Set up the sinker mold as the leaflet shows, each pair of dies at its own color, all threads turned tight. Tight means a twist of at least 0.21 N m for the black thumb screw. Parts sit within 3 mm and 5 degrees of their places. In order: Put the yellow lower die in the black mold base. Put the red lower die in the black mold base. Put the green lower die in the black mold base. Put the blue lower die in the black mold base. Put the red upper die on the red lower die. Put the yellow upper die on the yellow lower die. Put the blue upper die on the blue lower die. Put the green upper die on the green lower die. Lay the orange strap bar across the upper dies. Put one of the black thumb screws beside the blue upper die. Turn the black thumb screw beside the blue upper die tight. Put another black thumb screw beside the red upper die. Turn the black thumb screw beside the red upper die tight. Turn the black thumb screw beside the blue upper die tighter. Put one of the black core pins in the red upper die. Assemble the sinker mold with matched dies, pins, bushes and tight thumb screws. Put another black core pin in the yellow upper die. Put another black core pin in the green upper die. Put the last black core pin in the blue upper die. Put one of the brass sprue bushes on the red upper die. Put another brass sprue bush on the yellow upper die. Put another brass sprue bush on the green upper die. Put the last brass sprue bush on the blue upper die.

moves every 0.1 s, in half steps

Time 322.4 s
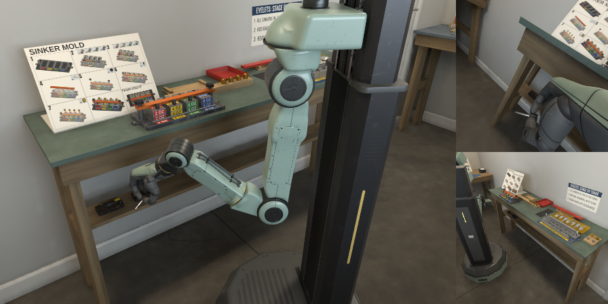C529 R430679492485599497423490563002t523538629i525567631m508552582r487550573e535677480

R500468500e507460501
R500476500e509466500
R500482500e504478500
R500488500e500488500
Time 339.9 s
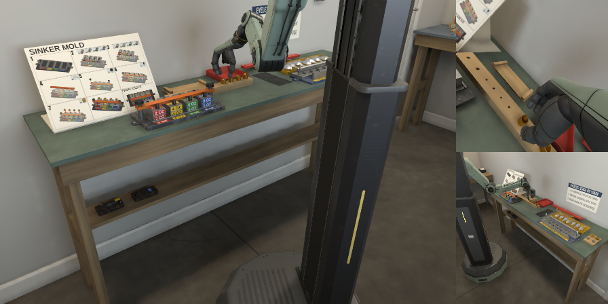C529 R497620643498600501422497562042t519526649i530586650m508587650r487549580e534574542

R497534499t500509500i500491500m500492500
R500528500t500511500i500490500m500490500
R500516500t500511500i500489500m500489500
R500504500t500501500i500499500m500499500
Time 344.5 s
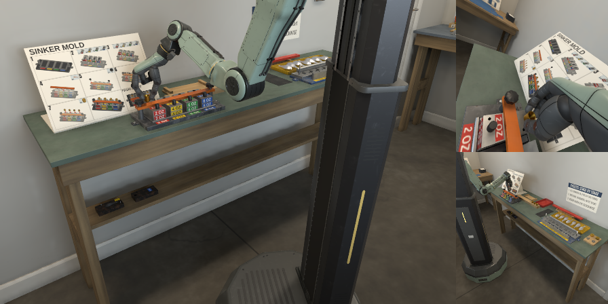C529 R425618571495600498400495508012t520541648i531572649m508573649r486551567e513586512

R500506500
hold
hold
hold
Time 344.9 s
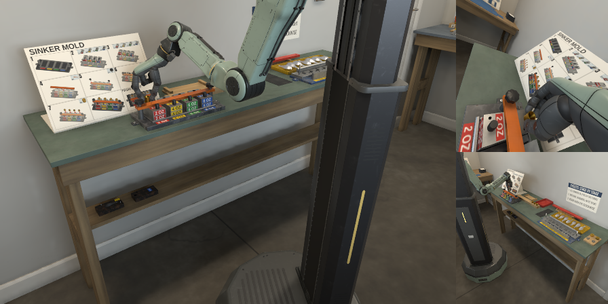C529 R425619571495600498400495508012t520541648i531572649m508573649r486551567e513587512

hold
hold
Rt500506498i499497499m500497499
R502498499t500501500i500499500m500499500
Rt500499500i500501500m500501500
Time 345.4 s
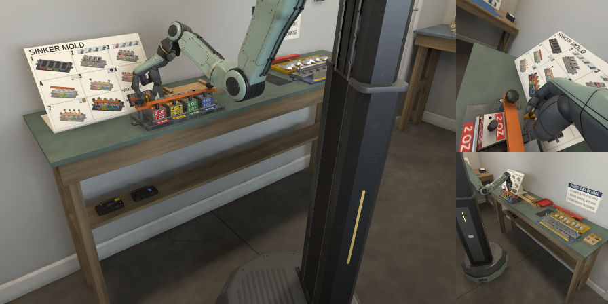C529 R426619571495600498400495508014t520540648i531573650m508573649r486551567e513587512

hold
Rt500499500i500501500m500501500
R500496500i500501500m500501500
R500476500t500496500i500504500m500505500
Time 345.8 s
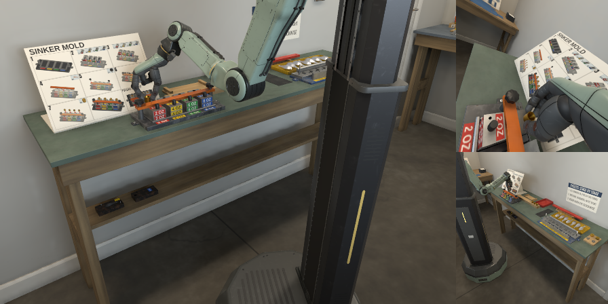C529 R426618571495600498400495508017t519538648i531574650m508575649r486551567e513587512

R503458503t500492500i500509500m500510500r500498505
R527460525500506500500t500488500i500512500m500512500r500497507
R551474550500512500500t500490501m500508501r500498509
R566492565500514500500r500499507
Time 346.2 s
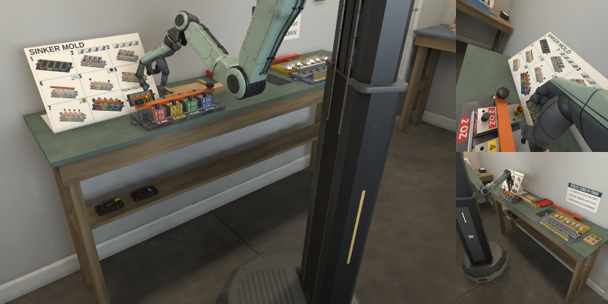C529 R431611576494600499401495512039t519528648i531585650m508586649r487548574e514586515

R573504570499514498500r500500505
R576510571499516498500r500500503
R573508570502516499500
R573508570501516497500r500500501
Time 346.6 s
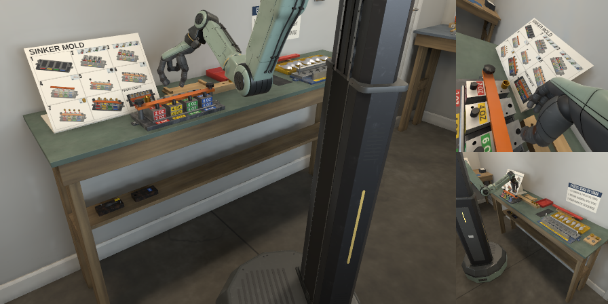C529 R450612594495600499403495526043t519525649i531587650m508587650r487548579e520586519

R573508570501516497500
R574508572502516499500
R574508572501516497500
R573506570501516497500
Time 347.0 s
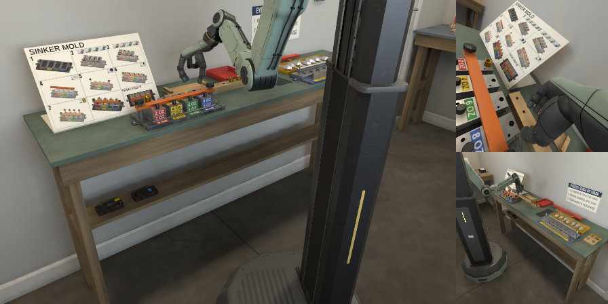C529 R467614610496600500407496537043t519525649i531587650m508587650r487548579e525584525

R573506570502516499500
R574508572502516499500
R576508571501516497500
R573506570501516497500
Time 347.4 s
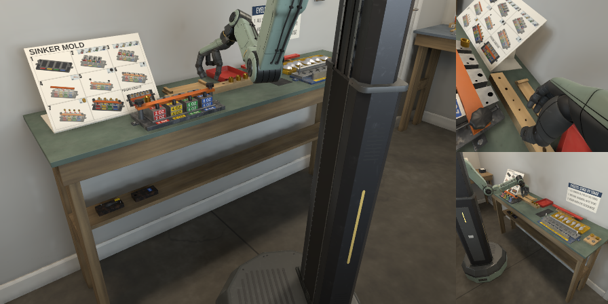C529 R484616626496600500413497548043t519525649i531587650m508587650r487548579e530580533

R573508570501516497500
R573508570501516497500
R572506568502516499500
R561504558502514499500
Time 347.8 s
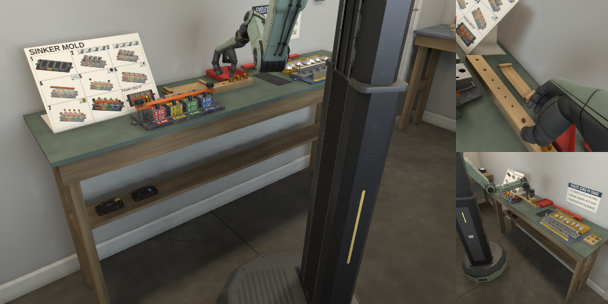C529 R500618642497600500419497559043t519525649i531587650m508587650r487548580e535575542

R546504545504512498500
R531502530504508498500
R519502518502504499500
R511500510
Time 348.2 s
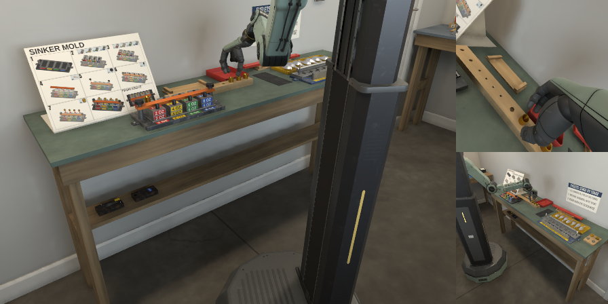C529 R506618648497600502422497563043t519525649i531587650m508587650r487548580e538571546

R504500505
hold
hold
hold
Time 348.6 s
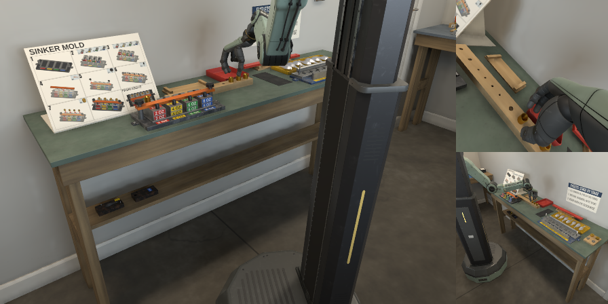C529 R507618649498600502422497563043t519525649i531587650m508587650r487548580e538571547

hold
hold
R494514501500502500500t500505500i500498500m501497500
R487530499t500508500i500494500m501493500
R488534499t500511500i500491501m500490500
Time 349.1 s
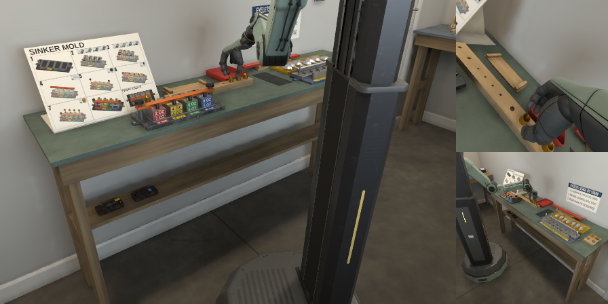C529 R505622649498600502423497563036t519529649i531585650m508584650r487548580e537571546

R496530500t500511500i500489500m500489500
R500516500t500510500i500489500m500489500
R502504499t500504500i500494500m500495500
Rt500498500i500495500m500500499
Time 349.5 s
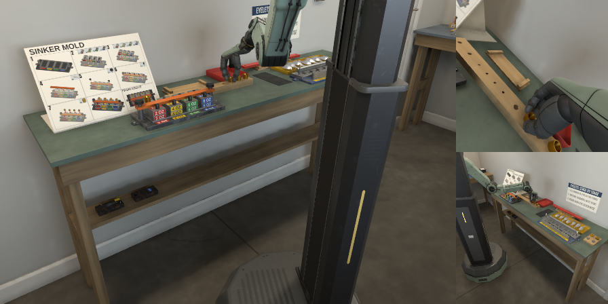C529 R505626649498600502423497563015t519539650i531573650m508573651r487548580e537571546

Rt501507497i499498499m499496498r500500499
Rt501515495i499496498m499493497r500500496
hold
Ri499496498r500500496
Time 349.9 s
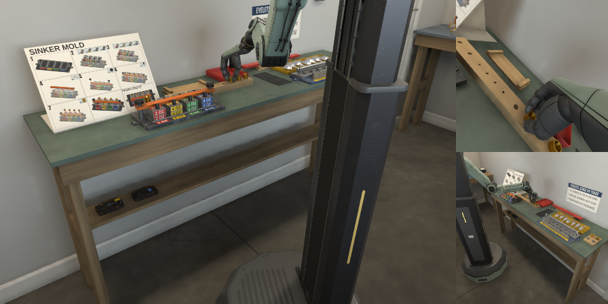C529 R505626648498600502423497563012t520541648i531572650m508573650r487548576e537571546

R500496500r500500497
R498476496i499495499r500500497
R491456491500498500500i499495499r500501497
R464462464500490500500
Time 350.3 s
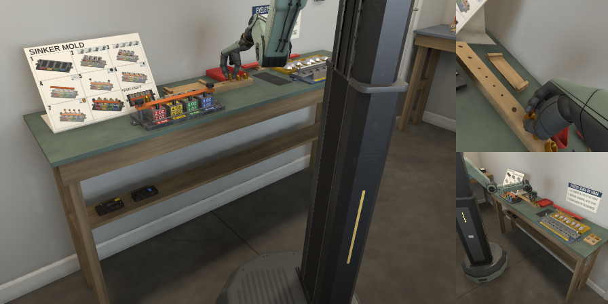C529 R504621648498600502422497563012t520541648i531572650m507573650r487549573e537572546

R437480434499482498500m500493497r500501497
R425490422499480498500t500514496i499494498m500492497r500501497
R423492421498480501500t500516495i499493497m500491496r500501497
R425492420498480501500t500517495i498492497m500490496r500501498
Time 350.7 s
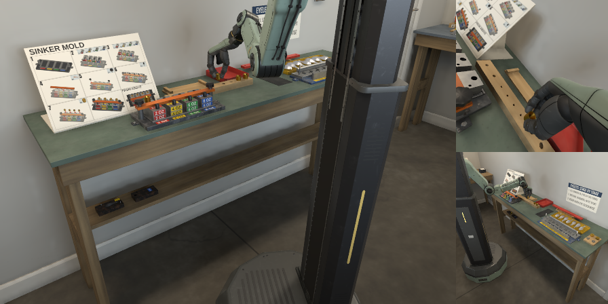C529 R489617632498600502414497551012t520541648i531572649m508573650r486550569e532578536

R425492420498480501500r500501498
R423492421498478501500r500501499
R423492421498478501500
R425492420498480501500
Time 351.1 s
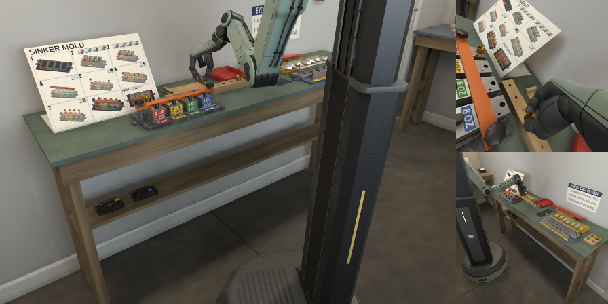C529 R472615614498600502407497537012t520541648i530571649m508573650r486551567e527583528

R425492422498480501500
R425492422498480501500
R425490422498480501500
R425492422498480501500
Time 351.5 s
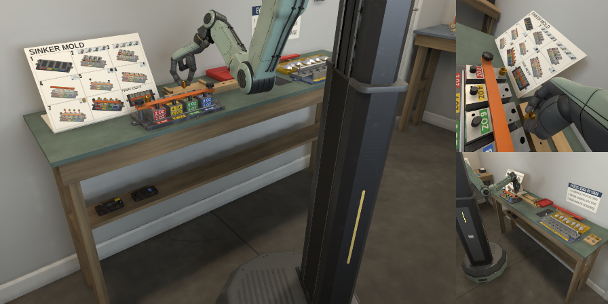C529 R455613597498600501403498523012t520541648i530571649m508573650r486551567e522585521

R427492425498480501500
R438492436498482501500
R454494451499486503500
R471502469499492503500
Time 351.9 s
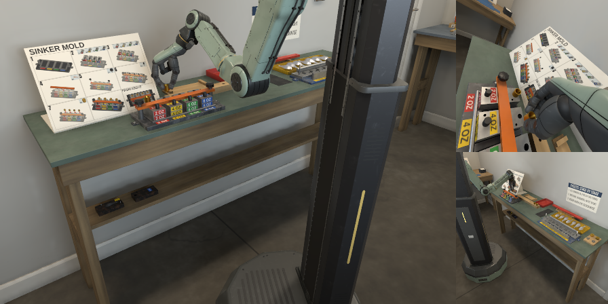C529 R441612582498600500400497509012t520541648i530571649m508573650r486551567e517586517

R487508486500496500500t499511497i500496499m500493498
R496508495
Rm500493497
R500502500t499511496
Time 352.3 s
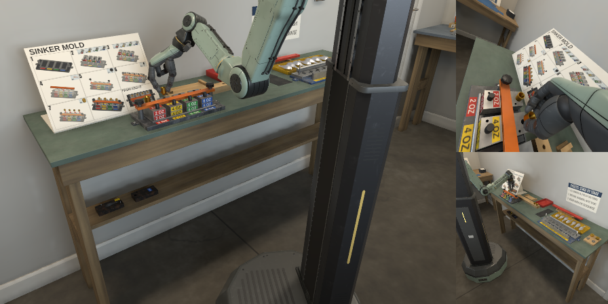C529 R439613580498600500400498508012t519541649i531572649m508573650r486551567e517586516

hold
hold
hold
hold
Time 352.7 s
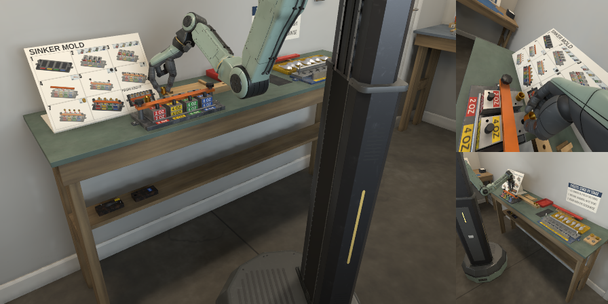C529 R439614581498600500400497508012t519541648i531571649m508573650r486551567e517586516

R500508500498500501500
R502516499496500502500
R502516499
R500512500
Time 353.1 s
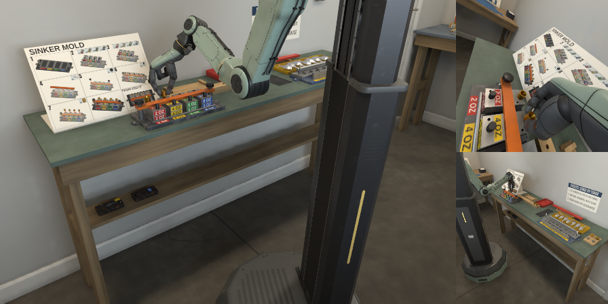C529 R440617580497600499400497508012t519541648i531571649m508573650r486551567e517586516

R500508500
R500508500
R500508500
R500506500
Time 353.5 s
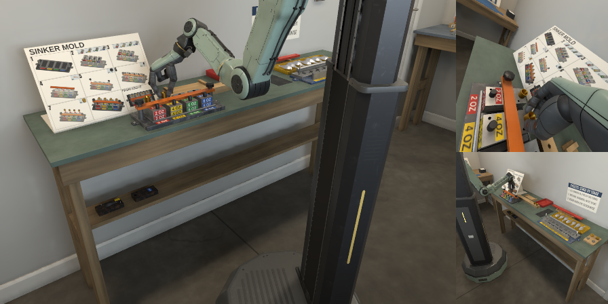C529 R439619580497600499400497508012t519541648i531571649m508573650r486551567e518587515

R500504500
hold
hold
R500498500t499508498i499497499m500494498
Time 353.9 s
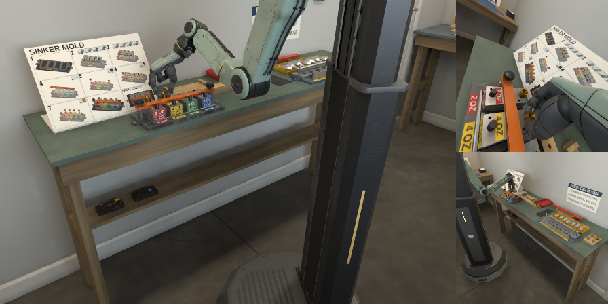C529 R439619580497600499400497508012t519541648i531571649m508573650r486551567e518587515

Rt500503499i500499499m500498499
Rt500499500i500501500m500501500
hold
Ri500501500m500501500
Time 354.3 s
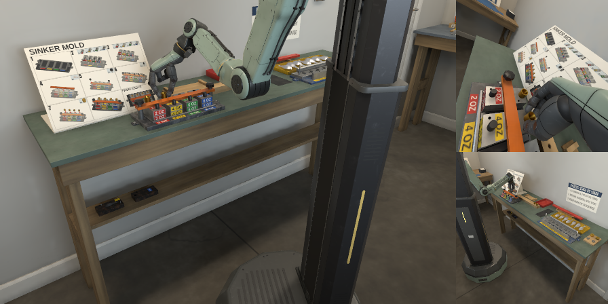C529 R439619580497600499400497508016t519539648i531573649m508574650r486551567e518587515

R500494500t500499500i500501500m500501500
R500474500t500497500i500503500m500503500
R504456505t500492500i500508501m500507500r500499503
R528462529500508500500t500490500i500511500m500509500r500497507
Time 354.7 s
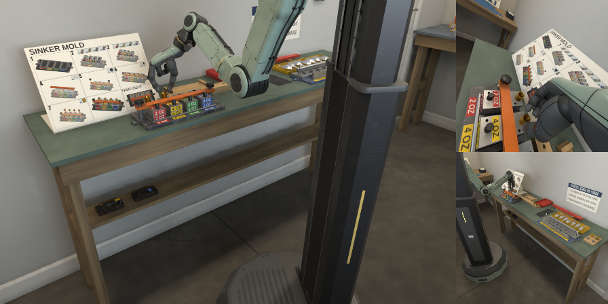C529 R440612582497600499400497509026t519534648i531578650m508579650r487551569e517586517

R555478554499514498500t500489500i500511500m500510500r500497508
R570494567497516499500r500498508
R576504576500516500500r500500505
R578508577502518499500t501499500i499501500r500500504
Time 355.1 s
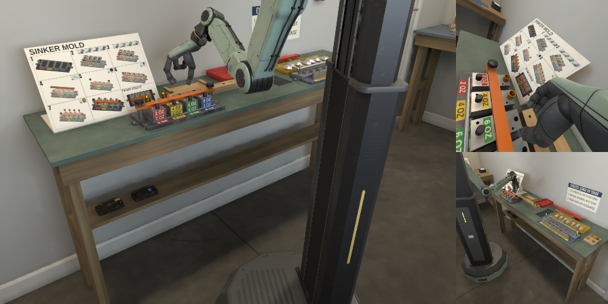C529 R456611597497600499402497521043t519525648i531587650m508587650r487548578e521585522

R577508573502518499500
R577510573502518499500r500500501
R577510575502518499500
R576508577502518499500
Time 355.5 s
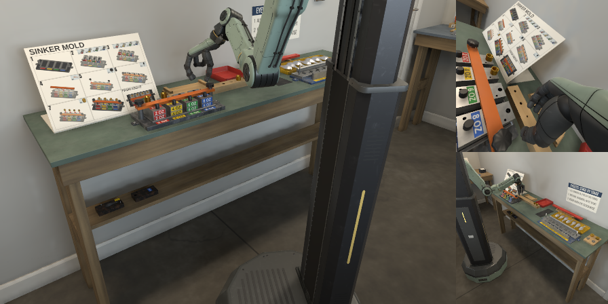C529 R474614614496600500406497535043t520525648i530587650m508587650r487548580e527583528

R576508576501518497500
R577508575501518497500
R577508573502518499500
R577508573502518499500
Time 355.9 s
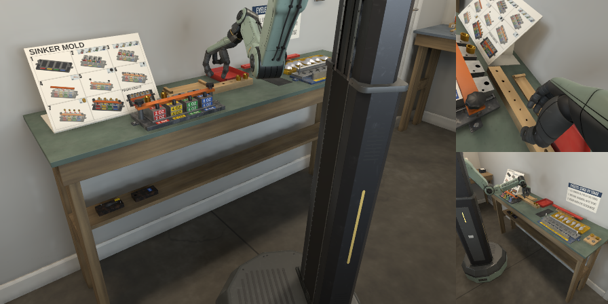C529 R491616631497600500412497547043t520525648i530587650m508587650r487548580e532578537

R576508576502518499500
R576508576502518499500
R574508572502518499500
R563506562504514498500
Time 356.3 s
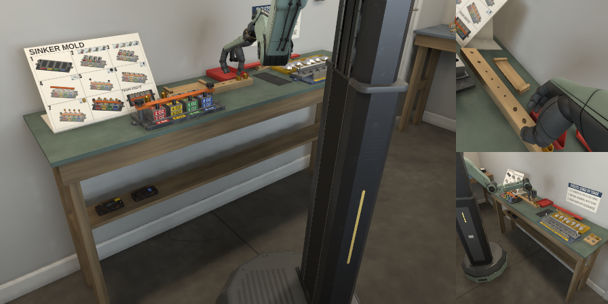C529 R508618647497600500419497559043t520525648i530587650m508587650r487548580e538571547

R548504549504512498500
R532502532502508499500
R519502518502504499500
R511500510
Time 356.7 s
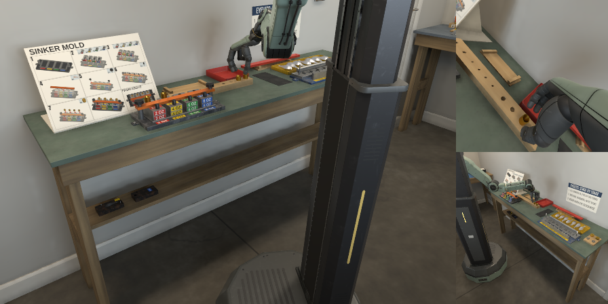C529 R514618654497600501422497563043t520525648i530587650m508587650r487548580e542566552

R505500506502502499500
hold
hold
hold
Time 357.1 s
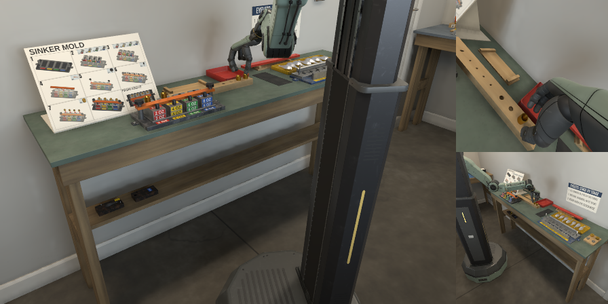C529 R515618655498600502423497563043t520525648i530587650m508587650r487548580e542566552

hold
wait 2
R493514499t500501500i500499500m500498499
R488530499t500505500i500496500m500494499
R491534500t500508500i500492500m500491500
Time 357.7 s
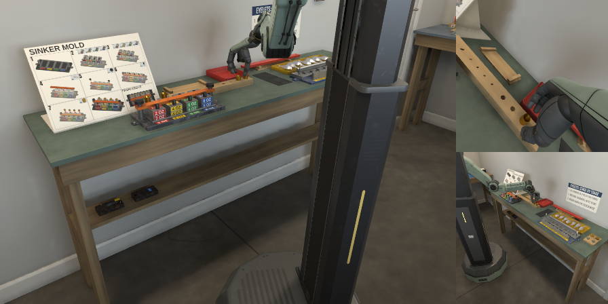C529 R514622655498600502423497563040t520527648i530586650m508585649r487548580e541566552

R498530501t500510500i500490500m500489500
R500516500t500510500i500489500m500489500
R502504499500500500500t500510500i500490500m500495500
Rt500502500i500496500m500496500
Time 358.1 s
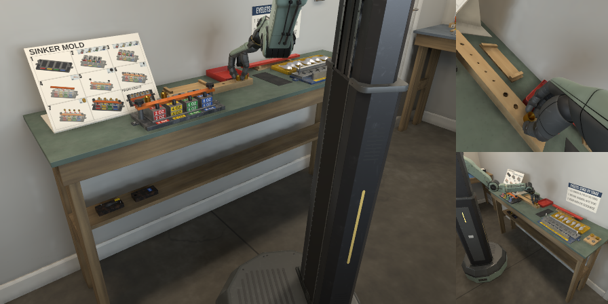C529 R513626655498600502423497563016t520538649i531574650m508573650r487548580e541566552

Rt500498500i500500499m500499500
Rt500505498i499498499m500496499r500500499
Rt501513496i499494498m500494497r500500496
Rt501512497
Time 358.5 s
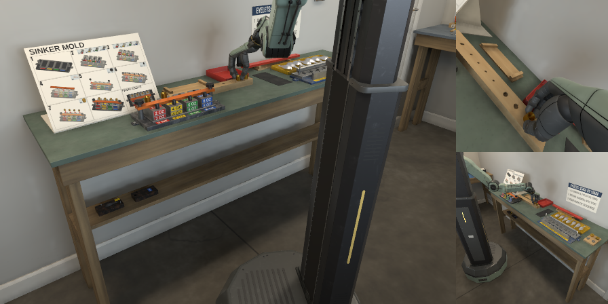C529 R514626655498600502423497563014t520539648i530573650m508572649r487548578e541566552

R499496498i499494498m500494498r500500496
R497476497r500500497
R492458493500498500500r500500497
R470464467500490500500r500501497
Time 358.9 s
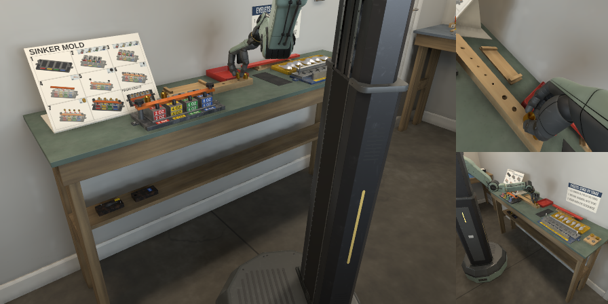C529 R513621654498600502422497563013t520539648i530572649m508571650r487548574e541567552

R444478440500484500500t500511496i499494498r500501497
R430486426498480501500t501513496i499493498m500494497r500501497
R429490425498480501500t501515495i499492498m499493497r500501497
R429492425498480501500t501516495m499492496
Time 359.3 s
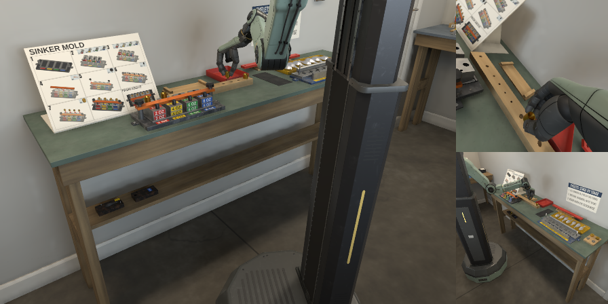C529 R499617639498600502414497552012t520540648i530572649m508571649r487550570e536574542

R429492425498478501500r500501498
R429492425498478501500i499491497r500502498
R429492425498480501500
R429492425498480501500
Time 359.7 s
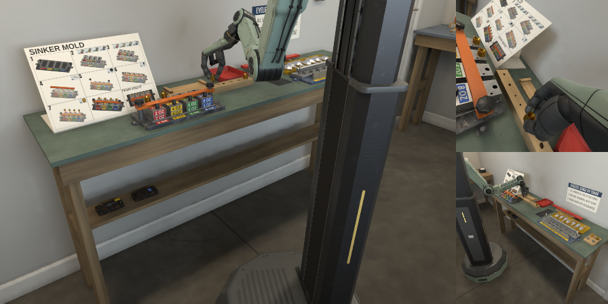C529 R483615623497600502407497537012t520540648i531571649m507571649r486552567e531580533

R431492426498478501500
R431492426498480501500
R430492426498480501500
R430492426500480500500
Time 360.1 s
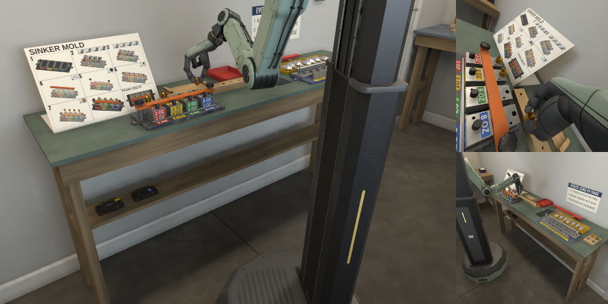C529 R468614606497600501403497522011t520540648i531571649m507571649r486552567e526584526

R432490427500480500500
R443492438498482501500
R457496453498486501500
R472502473498492501500
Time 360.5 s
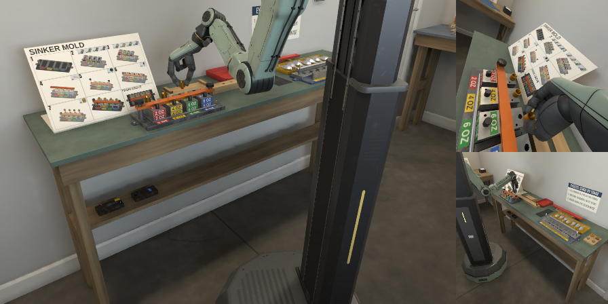C529 R455612592498600501400498509011t520540648i531571649m507571649r486552567e521585521

R488506488
R496508495t500513496i498493498m500494498
Rt499510497i498495498m500495498
R500502500
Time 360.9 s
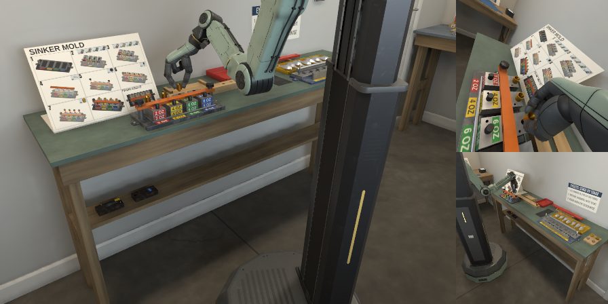C529 R453613590498600500400498508012t520540648i531571649m507571649r486552567e521585520

hold
hold
hold
hold
R500508500497500503500
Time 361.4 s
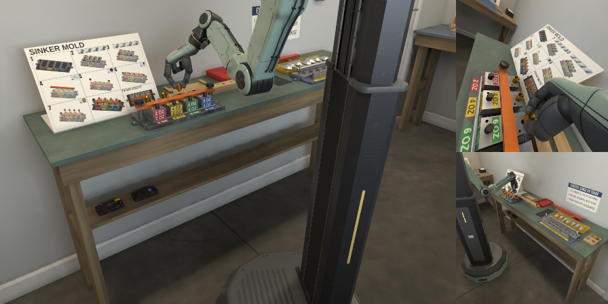C529 R453614591497600500400497508012t519540648i530571649m507571649r486552567e521585520

R500516500495500504500
R500516500
R500512500
R500510500
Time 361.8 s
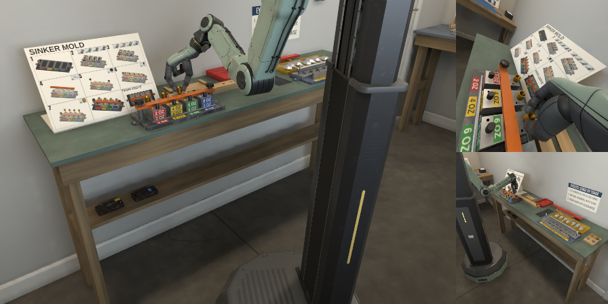C529 R453617591495600498400496508012t519540648i530571649m507571649r486552567e522586520

R499508498
R499508498
R500508500
hold
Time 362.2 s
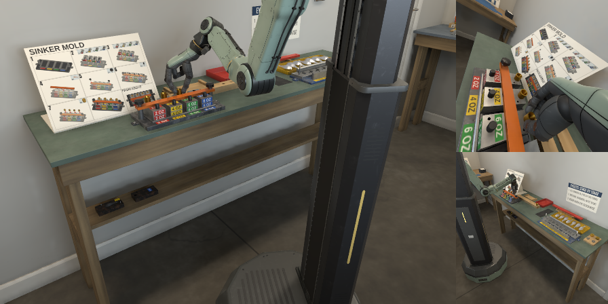C529 R453619590496600498400496508012t519540648i530571649m507571649r486552567e522586520

hold
Rt500508498i499495499m500496499
R500498500t500503500i500498500m500499500
Rt500499500i500501500m500501500
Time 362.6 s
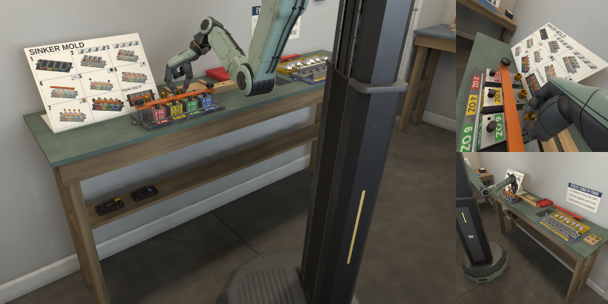C529 R453619591496600498400496508013t519539648i530571650m507571650r486552567e522586520

hold
Rt500499499
R500496500i500501500m500501500
R499476498t500497500i500503500m500503500
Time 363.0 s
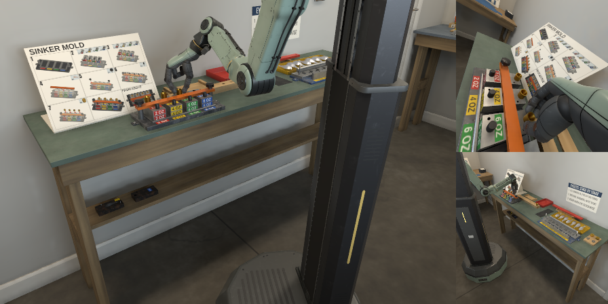C529 R453619591496600498400496508016t519537648i531573650m507572650r486552567e522586520

R503458503t500493501i500509500m500510500r500498504
R527462525500506500500t500489501i500511500m500512500r500497507
R549474550500512500500t500490500i500511500m501511500r500497509
R564492565500516500500t500494500r500499507
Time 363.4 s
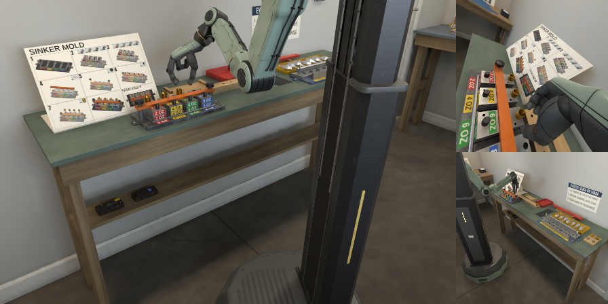C529 R458611596495600499401495513037t519528648i531584650m508585650r487549574e523584523

R571504571499518498500r500500505
R574508572499518498500r500500503
R571508571502518499500r500500502
R571510571502518499500
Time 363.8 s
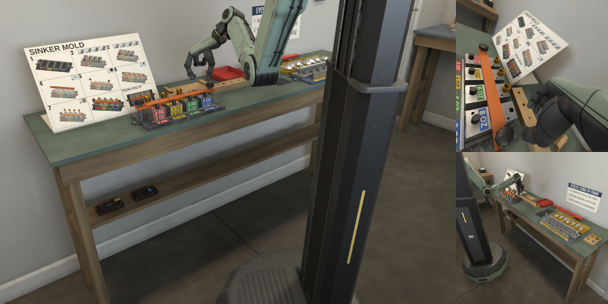C529 R475612612495600499404496526043t519525648i531587650m508587650r487549579e528582530

R573508570501518497500
R573508570501518497500
R571508571502518499500
R571508571502518499500
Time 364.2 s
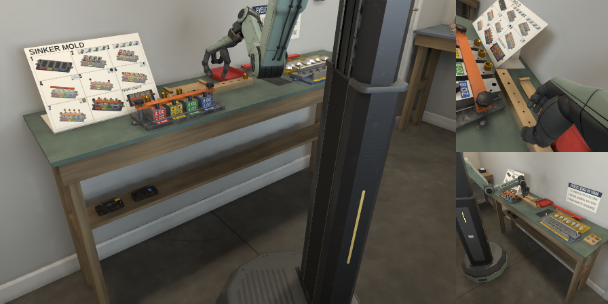C529 R491614628496600499408496539043t519525648i531587650m508587650r487549579e534577538

R571508571503518497500
R571508571503518497500
R572508573502518499500
R572508573502518499500
